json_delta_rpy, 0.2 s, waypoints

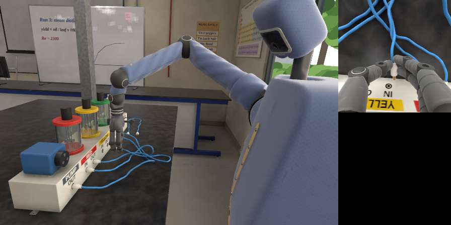R 748 -184 976, 0 1 -100, -31 95 1, 3, tips 0 -15 175, 15 6 177, -15 16 177. Base. Camera 193 603 1446, 32 -90 -28, -94 -35 4

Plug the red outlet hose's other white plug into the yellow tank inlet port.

{"arm": {"position": {"x": 18.9, "y": -2.2, "z": -18.4}, "rotation": {"roll": -0.4, "pitch": -0.3, "yaw": -1.7}, "grip": 0.00, "thumb": {"thumb_x": 0.0, "thumb_y": 28.7, "thumb_z": -16.2}, "index": {"index_x": 0.0, "index_y": -24.0, "index_z": -13.0}, "middle": {"middle_x": 0.0, "middle_y": -23.5, "middle_z": -10.5}}, "base": {"forward": -0.1, "left": 0.0, "turn_left": 0.0}}
